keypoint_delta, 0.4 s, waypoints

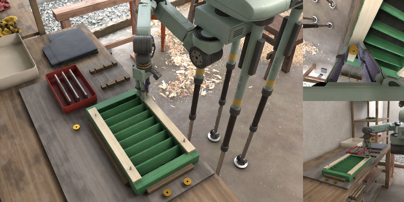R -36 880 944, 0 100 0, -61 0 -79, 26. Base. Camera 981, 0 71 71, 100 0 0

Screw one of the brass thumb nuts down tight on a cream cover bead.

R499500499493500463508500538 B500500500
